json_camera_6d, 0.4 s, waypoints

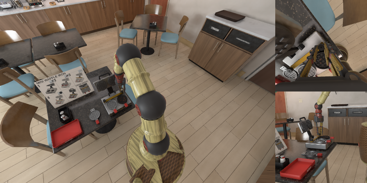R -159 -8 1071, -1 58 81, 100 6 -3, 25. Camera 1732, 0 -59 -81
{"arm": {"position": [-0.159, -0.008, 1.071], "rotation": [0.064, -0.810, 0.583, 0.998, 0.060, -0.027], "gripper": 0.025}}

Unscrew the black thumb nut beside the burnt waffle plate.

{"arm": {"position": [-0.158, -0.008, 1.072], "rotation": [-0.086, -0.809, 0.582, 0.996, -0.065, 0.057], "gripper": 0.036}}
